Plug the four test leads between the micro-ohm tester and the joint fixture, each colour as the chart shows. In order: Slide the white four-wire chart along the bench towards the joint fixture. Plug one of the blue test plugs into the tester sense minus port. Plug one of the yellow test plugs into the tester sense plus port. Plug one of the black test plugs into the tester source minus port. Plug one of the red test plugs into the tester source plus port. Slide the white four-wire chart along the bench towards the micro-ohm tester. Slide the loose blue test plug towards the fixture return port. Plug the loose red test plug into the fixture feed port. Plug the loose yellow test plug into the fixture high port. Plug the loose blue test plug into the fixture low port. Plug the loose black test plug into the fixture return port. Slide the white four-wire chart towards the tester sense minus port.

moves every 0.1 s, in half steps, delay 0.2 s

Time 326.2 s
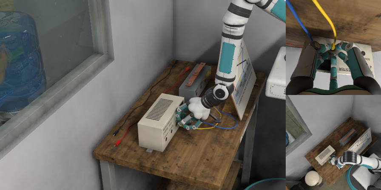C531 R532755609438574528423452458031t500476647i522493647m514519647r487520647l479493646e589609598

R505516502494510511500t500506500i495502500m497496500r506492498l504501500
R503506501
R503502501500500500500t500506500i495502500m497496500r505493499l504501500
R504502500t500506500i495502500m496495500r504495500l504502501
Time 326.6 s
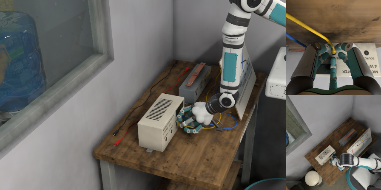C531 R533759609434568530425441470031t500479647i520493647m513518647r484522648l479493646e585615594

Rt500506500i495502500r504495500l504502500
R506500498t500506500i494502500m496495500r504495500l505502500
R506502500t500506499i494502499m496495499r504495499l506502499
Rt500501499i499500499m499498499r501498499l505501500
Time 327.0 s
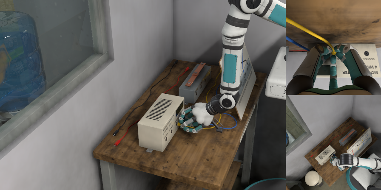C531 R534760609434568531425441470016t500486647i515496647m509512647r490514647l484495647e585616594

R504502500l505501500
Rt500504498i495501498m498496498r504495497l502500499
R501498502t500514493i482505490m490485490r513484489l515504490
R497496503t500523486i470509479m482474479r520473478l527508479
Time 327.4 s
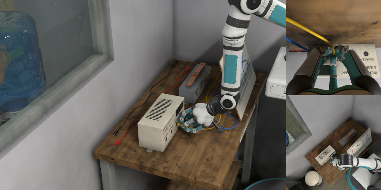C531 R534760609433568531425441470015t500487648i514496648m508512648r489514649l488497648e585616593

R493496505t500528480i463511469m478469469r525467468l533510470
R490498508l532510471
Ri465508470r522470470l531511472
hold
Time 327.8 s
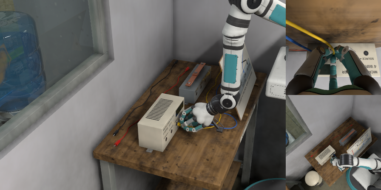C531 R534759609433568531426440469009t500489647i511499646m507509647r491511647l491497646e585616594

hold
R490504506
R484504508
R482506509
R480506510
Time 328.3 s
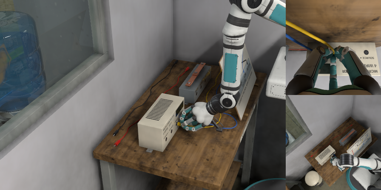C531 R533759609433568531426440469007t500489647i511500646m507509646r492510646l491496645e585615594

R481506512
R479506512
R478504511
R478504511
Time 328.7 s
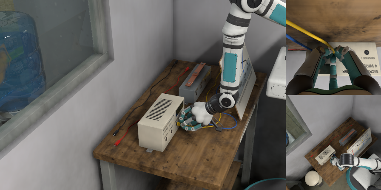C531 R533759609433568530426441469007t500489647i511499646m507508646r492510646l492496645e585615595

R480504510
R478502511
hold
R477502513
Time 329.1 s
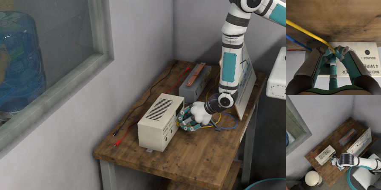C531 R532759610433568530426441469007t500488647i512499647m507508646r492510646l492496645e585615595

R478502515
R476504516
hold
R475506512
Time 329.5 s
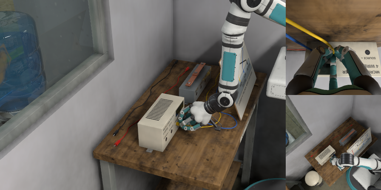C531 R532759610434568530425441469007t500488647i512498647m508507646r493509645l492496645e585615596

hold
Rm478473471r520473473
hold
hold
R486502508
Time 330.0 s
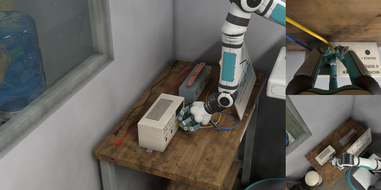C531 R532759610434568530425441469007t500488648i512498647m508507646r493509645l492495645e584615596

R493498505
R499498503
R504500500t500528480i465509471m478474472l529512474
R506500500t500518487i475506481m485482482r514482483l519509483
R508500499t500499496i497498494m499500495r501500496l498501496
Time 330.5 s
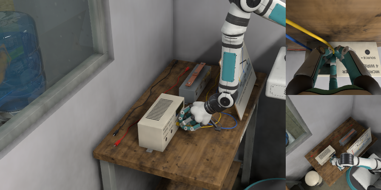C531 R532759610433568530426441469006t500488647i512498647m507507646r493509645l492496645e585615595

Rt500485499i514493499m509514500r491513500l483496501
R508498499t500482500i517492500m511516501r490515501l480494502
R508494499t500483501i518492502m511514503r490514503l481495504
R506492500t500494501i509497502m505507502r496507502l491497502
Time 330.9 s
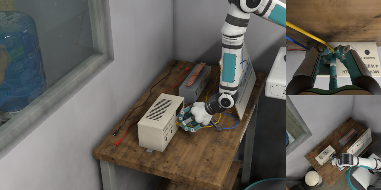C531 R533759609433568531425441470020t500480646i517495644m510514644r490514644l484495644e585615594

R504492500i502499501r499502501l498499501
R503490501t500502500
R504486500i498501500
R506480500t500502500m499498500r501499500l502501500
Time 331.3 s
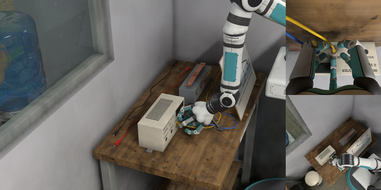C531 R534758609434568530425441470044t500470647i529490647m517524647r483524646l471491647e586614594

R506470500496496501500t500505500i496502500m497495500r503496500l505502500
R502460499495490504500t500505500i495502500
R494450502492484507500t500505500i495502500m496495500r503496500l505502500
R484438504489482511500t500505500i495501500m497495500r503496500l505502500
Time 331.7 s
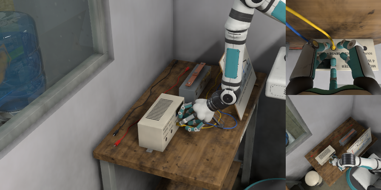C531 R534754608433568529426440469040t500473647i527491647m516523647r484523647l474491647e589610595

R472426506488480513500t500502500i497501500m499498500r501498500l502501500
R462418506487476516500t500507497i490503496m494492495r505492496l509503496
R455414507488474518500t500502500i498501500m499499500r501499500l502500500
R452414508488474520500t500503499i496501498m497496498r502497498l505501498
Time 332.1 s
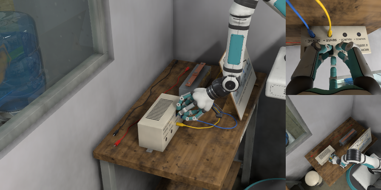C531 R530741609425565515435433465028t500479647i522493647m513517647r487518647l479493647e596600604

R443420507493472520500t500506497i491503495m494492495r506492495l509503495
R432430507495470519500t500499501i501499501m501502501r499501501l498500501
R424446508498468516500
R417462509501466514500
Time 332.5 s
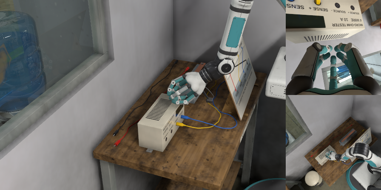C531 R519722610416554495453422459016t500483645i515495644m509512644r490513644l485495644e604592615

R413478508504466511500
R409490510508466510500t500499500
R413500508510466509500i501500500
R419508506512468508500
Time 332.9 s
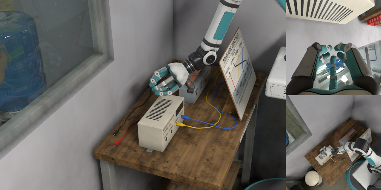C531 R498713611415545472474419447023t500481647i518494646m511516646r488516646l481494646e598597625

R427518505514468508500
R436526506515468505500
R445536507518470502500
R448542505520472501500
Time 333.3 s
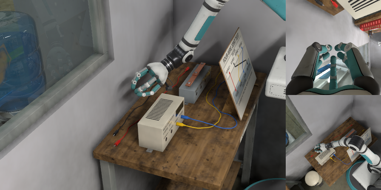C531 R482716612421544458491423437024t500480647i519494646m512516647r488516646l481494647e590605629

R455550505520472501500
R461556505520472501500
R465558503522474500500
R467558502523476499500
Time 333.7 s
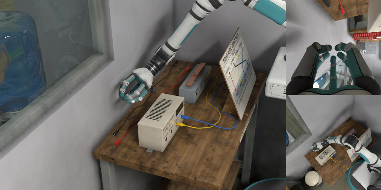C531 R470726613431550448507433426024t500480647i519494646m512516647r488516646l481494647e580618633

R468558502523476499500
R471556503523476499500
R477552502522480502500
R483544500520484503500
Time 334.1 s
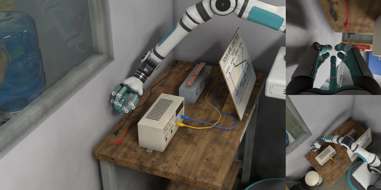C531 R462739614443560444522446419024t500480647i519494646m512516647r488516646l481494647e573633635

R489536500517486500500
R494528500513490499500
R496522501509494501500
R499516503506494500500l499497500
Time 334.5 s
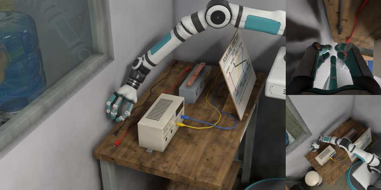C531 R458750614450569447534458416024t500480647i519494646m512516647r488516646l481495646e569645634

Rl499496501
Rl498496501
Rl498495501
R501498502l498495501
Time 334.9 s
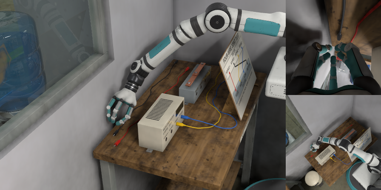C531 R457754614452571448538463415024t500480647i519494646m512516647r488516646l482496646e568648633

R499500503
R498508501499500498500l497495501
R496520500l497494501
R497530497499498496500
R500534496
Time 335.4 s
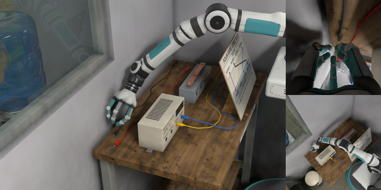C531 R457757613452571449538464415024t500480647i519494646m512516647r488516646l482496646e567650633

R501530497l496493502
R500520500t500502500i499501500m499499500r501499500l500497501
R501510502t500505500i498501501m497496500r502497500l504500500
R501508502t500505500i499500502l505501500
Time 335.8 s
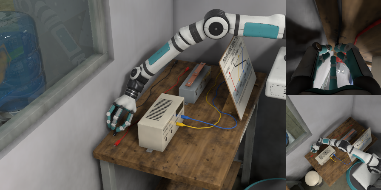C531 R457762612453572449539465415024t500480647i516495645m512516647r488516646l481494647e567655633

R501506502t500505500i500499503m497496500r503497500l505501500
R503504503t500504500i500498503m497496500r503496500l504501500
hold
R507502502t500503499i501498501m497495498r502497499l504502498
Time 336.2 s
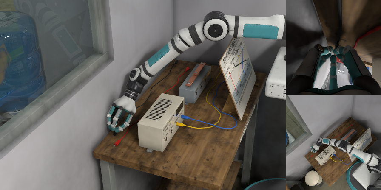C531 R456764613453572448538464415015t500486647i510499644m509513647r491513646l486496647e566657633

R514500497497500497500t500501500i503497503m500498499r501498500l501500500
R523500493496500495500i504497503m500498499
R530500488495500493500i505497503
R534500487495500493500i507497504
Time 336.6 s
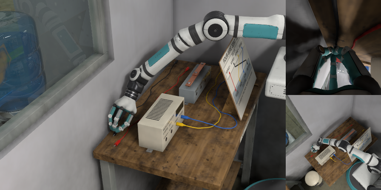C531 R458764613455572447538462415010t500487647i507498644m507511647r492511647l488496647e567657633

R534500487495500493500
R530502488495500493500t500499499i506496503m500500499r500501500l499500500
R519502493t500495499i510495503m502502500r498504500l496499500
R511502496t500491499i515494503m504505500r496506500l493498500
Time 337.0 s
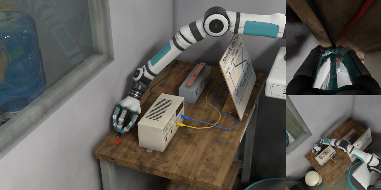C531 R464764610457572446536458417010t500487647i510497646m508511647r492510647l488496647e567652633

Rt500486499i519492502m506508500r494508500l490497500
Rt500482500i523490502m507509500r493509500l489496500
Rt500484500i519492501m506508500r494508500l490497500
Rt500491501
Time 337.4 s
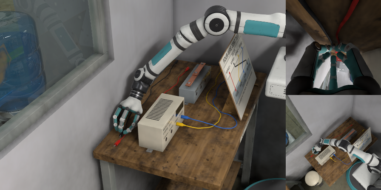C531 R465764609458572445536457417025t500479644i522493647m512517647r488516647l481494647e567651632

Rt500501501i514494503
Rt500505501i514495504
Ri514495504
Ri514494505
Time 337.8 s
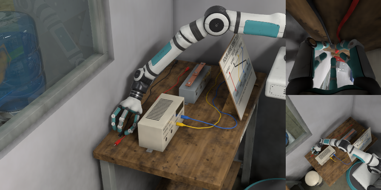C531 R465764609458572445536457417043t500468646i526492644m516523647r484523647l473491647e567651632

hold
Ri514494506
R506502500i514494506
Ri515494506
R506502498
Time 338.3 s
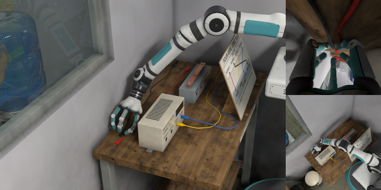C531 R465763609458572445536457417041t500471646i527492645m517523647r483523647l472491647e567651632

R505500496i515494505
R505496496
R505494496
R505488496
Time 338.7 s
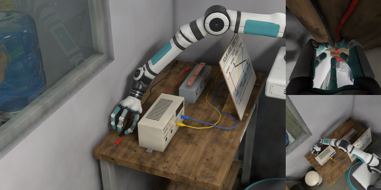C531 R465763609458572445536457417041t500471646i528490647m517523647r483523647l472491647e567651632

R505482496
R503482497494502496500i509499502
R502484499491506493500i503500500
R499484503489508489500i494503498
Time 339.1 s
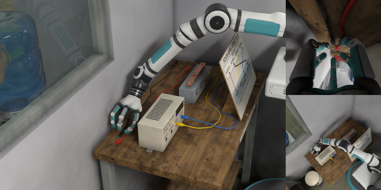C531 R465760608459572444535456417041t500471646i539486650m517523647r483523647l472491647e568648632

R497480503487508488500i489504497
R497480503485508484500i490504497
R497480503485510484500i493502498
R497482503488508485500
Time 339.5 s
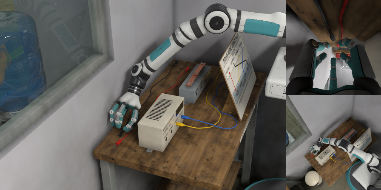C531 R464756608462570440525445420041t500471646i531490648m517523647r483523647l472491647e568650633

R499482503490506487500
R501486502492506490500
R500490500495504493500
hold
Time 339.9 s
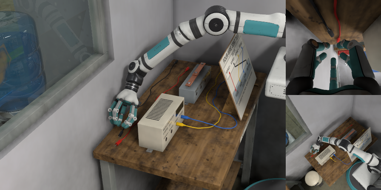C531 R463753608466569437515438423041t500471646i528491647m517523647r483523647l472491647e567651634

hold
hold
hold
R500510504501502502500
R498526505502504506500
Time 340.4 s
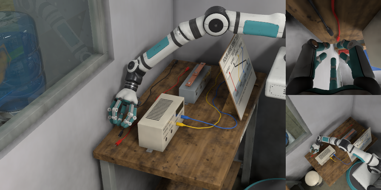C531 R463753608467569436513436424041t500471646i528491647m517523647r483523647l472491647e567652634

R497536503503502507500
R496538501502502506500
R499532503
R501522502501502502500
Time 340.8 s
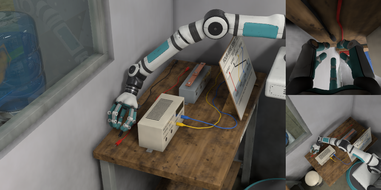C531 R461760609463569438514438423041t500471646i528491647m517523647r483523647l472491647e567657634

R503512503
R503506503t500501500i498501500m499498500r501499500l502501500
R503506503t500504501i495501500m497495500r503496500l505502500
R505506502t500507501i492502500m495493500r505493500l509503500
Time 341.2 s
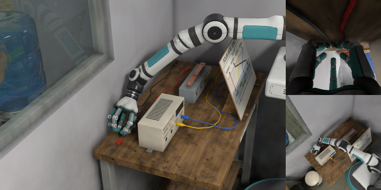C531 R461764609462569438514438422041t500472646i527492646m517523647r483523647l472491647e566660634

R505506502t500509501i490502500m493491500r506491500l511503500
R505506502t500510500i489502500m493490500r507490500l511503500
R505504502t500506500i489501500m496495500r503495500l506502500
R505504502t500506499i492498499m496495499r504495499l506502499
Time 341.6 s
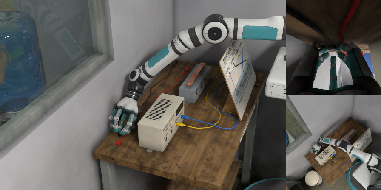C531 R462765610462569439514439422023t500480647i521497647m511516647r488516647l481494647e566661634

R506504504t500505498i491498496m496494497r504495497l506502497
R506504504t500513493i480500488m489485489r511486490l517505490
R507504502t500519488i470503480m485478481r515479482l525508482
R507504502t500519488i470502481m485480482r515480483
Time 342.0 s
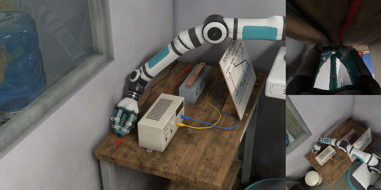C531 R462766611462569439514438422009t500485647i518502647m506509646r493510646l489496646e567661635

R506504504r513482484
Ri472501481m486480482r514482483l518508485
Rt500519488i471501480m486479481r516481482l519508484
hold
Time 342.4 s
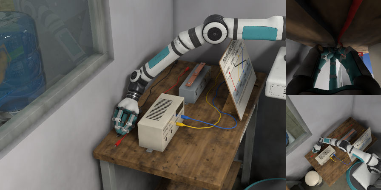C531 R462766611462569438514438422005t500487646i514504646m503508644r493507644l495496643e567661635

hold
Rr516481482
R504498500i473500481m488479482l518508485
R504492500
